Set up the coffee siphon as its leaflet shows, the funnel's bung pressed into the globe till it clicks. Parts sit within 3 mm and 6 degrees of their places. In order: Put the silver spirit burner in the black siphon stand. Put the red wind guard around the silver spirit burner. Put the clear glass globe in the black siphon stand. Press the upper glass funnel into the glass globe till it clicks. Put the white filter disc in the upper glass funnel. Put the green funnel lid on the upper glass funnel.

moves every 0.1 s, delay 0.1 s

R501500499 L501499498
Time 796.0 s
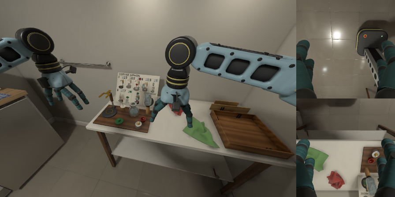C533 R521566318500600500402500519112t519434631i519566631m481566631r481434631e585524277 L418561336500600500598500481112t519566631i519434631m481434631r481566631e385534272

R501497498 L501497499
R501490498e499491501 L501490499e501490501
R501481498e499482500 L501481499e501481501
R501472499e499475500 L501472498e501474501
R501468498e498473500 L501467498e502471501
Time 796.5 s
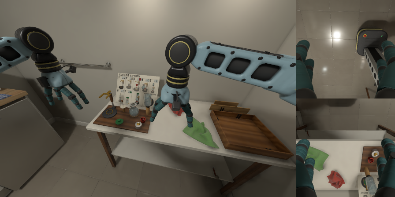C533 R521565317500600500402500519112t519434631i519566631m481566631r481434631e585524277 L418561336500600500598500481112t519566631i519434631m481434631r481566631e386533272

R501470499e498474501 L501469498e501472501
R501472499e499474501 L501471499e501472501
R501473499e499474501 L501473499e500472501
R501476499e500474501 L501476499e500474500
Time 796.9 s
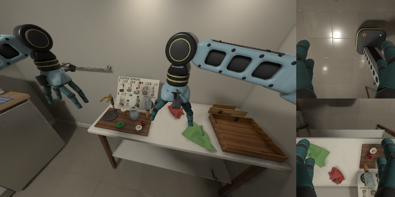C533 R521564318500600500402500519112t519434631i519566631m481566631r481434631e584524277 L418560336500600500598500481112t519566631i519434631m481434631r481566631e386533272

R501484498e501479501 L501483498e499480500
R501492498
hold
hold
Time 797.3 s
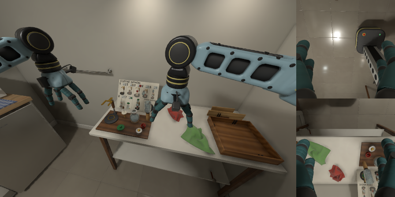C533 R521566318500600500402500519112t519434631i519566631m481566631r481434631e585524277 L418561336500600500598500481112t519566631i519434631m481434631r481566631e385534272

hold
hold
B501504500
B503510500
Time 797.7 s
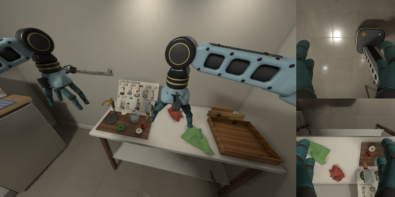C533 R521566318500600500402500519112t519434631i519566631m481566631r481434631e585524277 L418561336500600500598500481112t519566631i519434631m481434631r481566631e385534272

B505517500
B507523500
B508529500
B510535500
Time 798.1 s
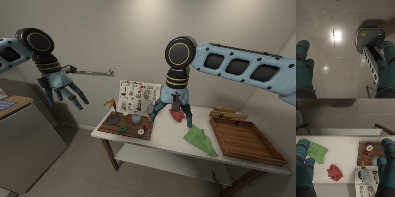C533 R521566318500600500402500519112t519434631i519566631m481566631r481434631e584524278 L418561336500600500598500481112t519566631i519434631m481434631r481566631e384534273

B512541500
B513546500
B514550500
B515554500
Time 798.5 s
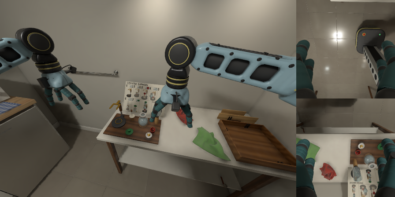C533 R521566318500600500402500519112t519434631i519566631m481566631r481434631e584524278 L418561336500600500598500481112t519566631i519434631m481434631r481566631e385534272

B517557500
B517559500
B518561500
B518563499
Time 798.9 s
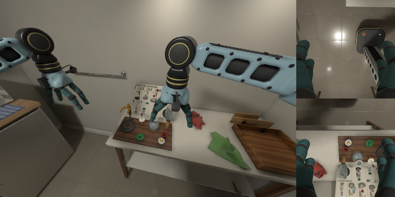C533 R521566318500600500402500519112t519434631i519566631m481566631r481434631e584524277 L418561336500600500598500481112t519566631i519434631m481434631r481566631e385534272

B518564499
B518563500
B518562500
B517560500
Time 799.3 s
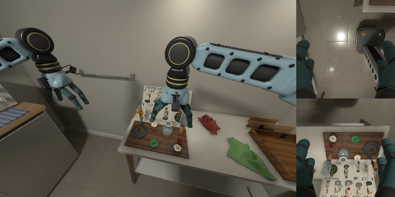C533 R521566318500600500402500519112t519434631i519566631m481566631r481434631e585524277 L418561336500600500598500481112t519566631i519434631m481434631r481566631e386534272

B516557500
B516554500
B515551500
B513547500
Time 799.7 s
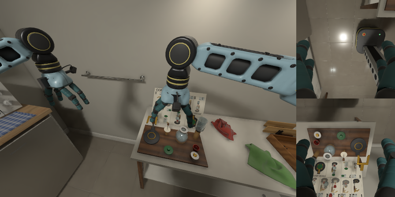C533 R521566317500600500402500519112t519434631i519566631m481566631r481434631e585524277 L418561335500600500598500481112t519566631i519434631m481434631r481566631e386534272

B512542500
B511536500
B509531500
B507525500
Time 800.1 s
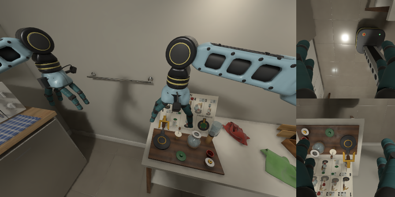C533 R521565317500600500402500519112t519434631i519566631m481566631r481434631e586524277 L418561335500600500598499481112t519566631i519434631m481434631r481566631e386534272

B505518500
B503511500
hold
hold
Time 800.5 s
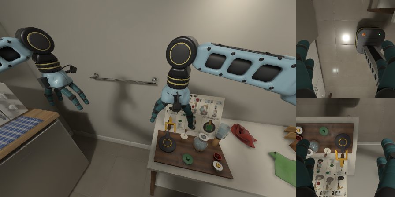C533 R521566317500600500402500519112t519434631i519566631m481566631r481434631e586524277 L419561335500600500598500481112t519566631i519434631m481434631r481566631e386534271

hold
hold
hold
hold
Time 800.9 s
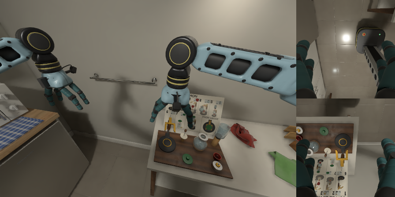C533 R521565318500600500402500519112t519434631i519566631m481566631r481434631e584524278 L418561336500600500598500481112t519566631i519434631m481434631r481566631e385534272

hold
hold
hold
R502500499
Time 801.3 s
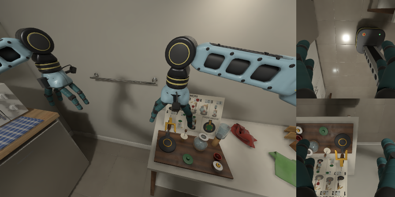C533 R521566318500600500402500519112t519434631i519566631m481566631r481434631e585524277 L418561336500600500598500481112t519566631i519434631m481434631r481566631e386534272

R503504503501498501500
R507511511504494502500
R513521520507490503500e514519504
R521531530511484503500e521529505
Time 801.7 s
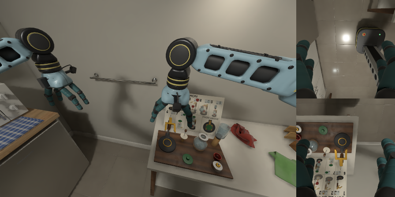C533 R521567319499600501401499517112t519434631i519566631m481566631r481434631e586525278 L418561336500600500598500481112t519566631i519434631m481434631r481566631e386534272

R529542538515479502500e528540504
R537553544519474501500e534549500
R545563547523469497500e538556494
R552570545527464492500e541564486
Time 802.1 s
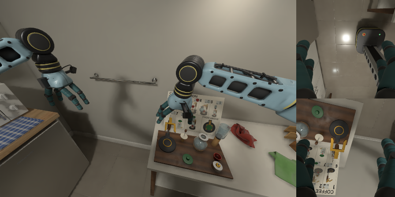C533 R529580331495599515400495495112t519434631i519566631m481566631r481434631e594537279 L418561336500600500598500481112t519566631i519434631m481434631r481566631e385534272

R559575539530459486500e544567475
R565578528531455478500e544569463 Le501499501
R568577515532451469500e542566451
R568573499531449460500e538559441
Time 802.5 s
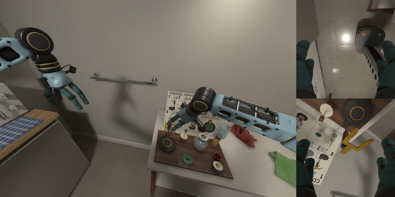C533 R547603346493591542413515453112t519434631i519566631m481566631r481434631e608558272 L418561335500600500598500481112t519566631i519434631m481434631r481566631e385534272

R567565482529448451500e534550431
R569556466524452444500e530535425
R573543454518459438500e525520424
R573529446513466435500e520506426
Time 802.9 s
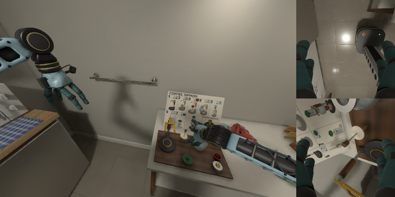C533 R570626345502573568471566430112t519434631i519566631m481566631r481434631e620576251 L418561335500600500598500481112t519566631i519434631m481434631r481566631e385534272

R566516442508470435500e516492432
R554504442505472436500e512482439
R539495446503472439500e508475449
R525489452502473444500
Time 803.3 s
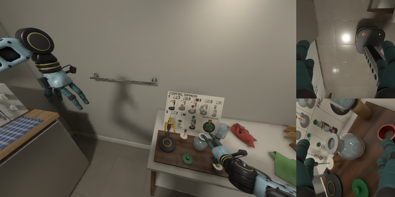C533 R593633328521555581548566443112t519434631i519566631m481566631r481434631e626575228 L418561336500600500598500481112t519566631i519434631m481434631r481566631e385534272

R513486459501474450500
R504486466500476457500
R498488472500480465500
R496490479500484474500
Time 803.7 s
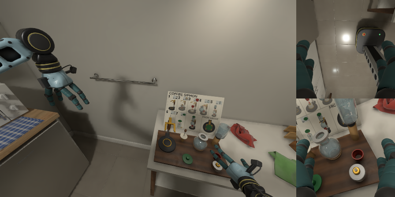C533 R599629314523539589591524466112t519434631i519566631m481566631r481434631e628565216 L418561336500600500598500481112t519566631i519434631m481434631r481566631e385534272

R496494486500490483500
R497496492500494491500
R499498497
hold
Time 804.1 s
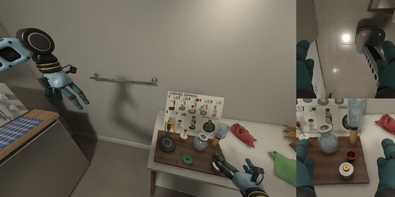C533 R598626308519534592598501480112t519434631i519566631m481566631r481434631e627560213 L418561336500600500598500481112t519566631i519434631m481434631r481566631e385534273

hold
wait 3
R500499498
hold
hold
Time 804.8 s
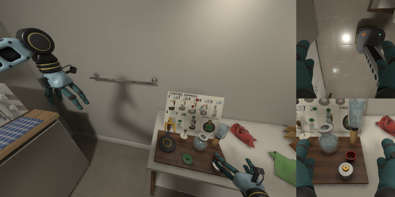C533 R598626308519534592598500480112t519434631i519566631m481566631r481434631e627560213 L418561336500600500598500481112t519566631i519434631m481434631r481566631e385534272

hold
R499497493t500503500i500496500m500497500r500503500
R498497489t500512500i500488500m500488500r500512500
R498509490t500512500i500488500
R498526496t500511500i500489500m500489500r500511500
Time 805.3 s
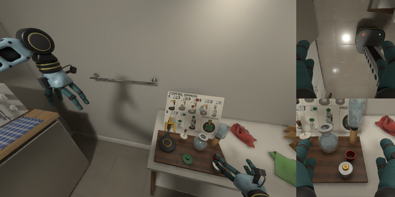C533 R598626306519534592598500480107t519438631i519562631m481562631r481438632e627558212 L418561336500600500598500481112t519566631i519434631m481434631r481566631e385534272

R500541504t500511500i500489500m500489500r500511500
R502548511t500511500i500489500m500489500r500511500
R504548516t500506500i500495500m500494500r500506500
R504546519t500508500i500486500m500487500r500513500
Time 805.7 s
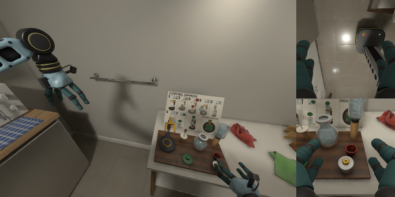C533 R598636307518534592598500480078t519454631i519548632m481548632r481452632e627567216 L418561336500600500598500481112t519566631i519434631m481434631r481566631e385534273

R504539519t500503500i500497500m500497500r500503500
R503533518t500505500i500493500m500493500r500507500
R503525514t500499499i500502499m500501499r500499499
R502518511t500499500
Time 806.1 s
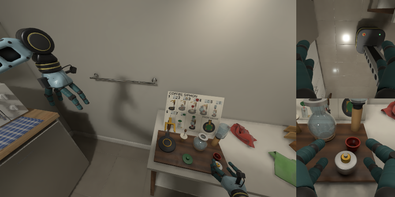C533 R599651314518534592598500480064t519460631i519540632m481541632r481460632e625579221 L418561336500600500598500481112t519566631i519434631m481434631r481566631e385534272

R502511507t500498500
R501507504t500506500i500494500m500494500r500506500
R501504502t500512500i500488500m500488500r500512500
Rt500512500i500488500m500488500r500512500
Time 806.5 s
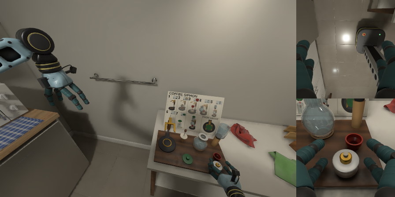C533 R600656317519534592598500480065t519460631i519541631m481540631r481460631e623584223 L418561336500600500598500481112t519566631i519434631m481434631r481566631e385534272

Rt500503500i500494500m500494500r500506500
Rt500514497i500478495m500478495r500522495
Rt500524491i500463485m500462485r500538485
Rt500531487i500457476m500453475r500547475
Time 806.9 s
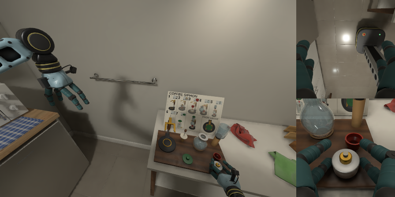C533 R600656317519534592598500480040t519472631i519527631m481531631r481469631e623584224 L418561336500600500598500481112t519566631i519434631m481434631r481566631e385534272

Rt500492503i500513504m500497500r500503500
Rt500482507
Rm500496500
Rr500505500
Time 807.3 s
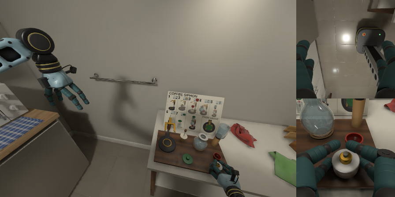C533 R600656317519534592598500480019t519480630i519514628m481531631r481469631e623584223 L418561336500600500598500481112t519566631i519434631m481434631r481566631e385534272

R499494500m500493500r500506500
R496485501r500507499
R486476505m500492499r500508499
R471472511m500491499
